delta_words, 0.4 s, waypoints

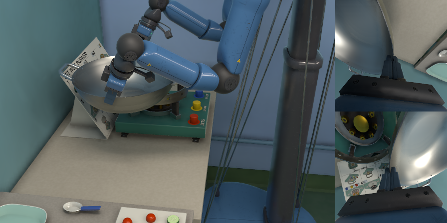R -139 581 1467, -44 87 -23, -9 -30 -95, 4. L -189 581 1120, -37 87 33, -16 29 -94, 5. Base. Camera 866, -1 49 87, 100 2 0

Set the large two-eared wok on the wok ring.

R right 73 up 2 away 127 cw 1 close 4 L right 70 up 2 away 128 cw 1 close 5 B500500500
